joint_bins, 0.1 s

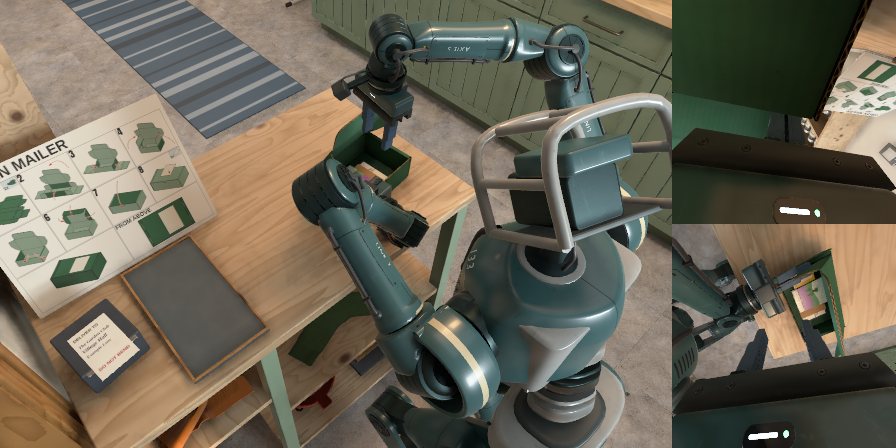R joints 142 8 -108 73 -43 96 154, 419 -3 1109, 9 0 -100, 99 -7 9, 48. L joints 125 0 -132 123 -148 103 143, 496 47 956, 99 14 0, -14 99 0, 2. Torso joints 244. Base. Camera -111 542 1761, 49 -40 -77, -65 -76 -2

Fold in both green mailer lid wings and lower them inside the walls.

128 128 128 128 128 128 128 111 130 133 123 132 120 122 129 0 128 128 128 128
